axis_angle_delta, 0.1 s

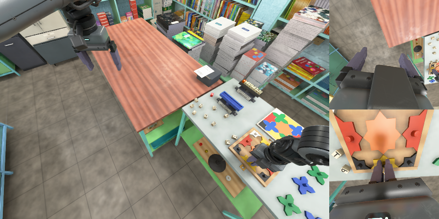R 313 -401 830, 0 0 -100, -78 -63 0, 10. L 604 214 1128, 0 0 -100, 0 -100 0, 94. Base. Camera 229 -1 1418, 53 -1 -85, -2 -100 0

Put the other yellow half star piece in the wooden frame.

right position: 0.0 0.0 -0.1; gripper: 2.9
left position: 0.0 0.0 0.0
base: 0.0 0.0 0.0
